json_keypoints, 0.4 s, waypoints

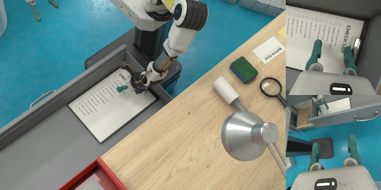R 414 -72 989, -9 75 -65, 99 10 -1, 72. L 309 275 778, 17 -49 -85, -98 1 -20, 57. Camera 814 799 2180, -34 -29 -90, -75 66 7
{"right": {"points": [424.7, -162.1, 1067.3, 368.5, -76.6, 989.5, 460.0, -66.9, 988.4]}, "left": {"points": [288.8, 333.9, 880.8, 271.1, 275.4, 770.6, 346.7, 274.6, 785.9]}}

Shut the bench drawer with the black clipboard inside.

{"right": {"points": [424.8, -162.6, 1067.5, 368.8, -77.0, 989.7, 460.2, -67.4, 988.8]}, "left": {"points": [321.1, 289.4, 954.6, 342.3, 234.5, 848.4, 377.4, 241.8, 858.1]}}
